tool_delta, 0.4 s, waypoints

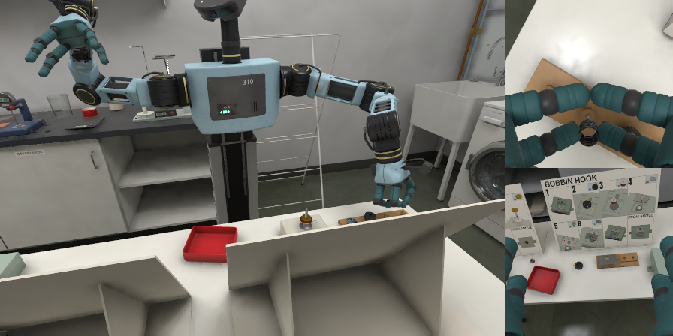R -398 40 626, 23 51 -83, -97 14 -18, 112, tips 19 -66 131, 19 66 131, -19 66 131, -19 -66 131. L 361 429 569, 23 94 -27, -75 0 -66, 0, tips 19 9 106, 19 -7 106, -19 -13 109, -19 13 109. Base. Camera 485, -2 46 89, 100 4 0

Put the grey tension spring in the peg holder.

R500500500 L492498521501501500500t500500500i500500500m500505496r500495496 B500500500
